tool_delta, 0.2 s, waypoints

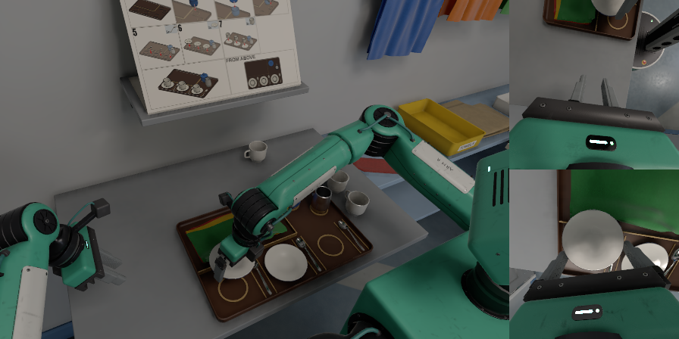R 11 705 475, -13 99 11, 68 1 73, 109. L -229 618 381, 43 87 23, 47 1 -88, 30. Base. Camera 774, 5 65 75, 100 -8 0

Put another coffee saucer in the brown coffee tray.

R474481501500500497496 L500500500 B500500500
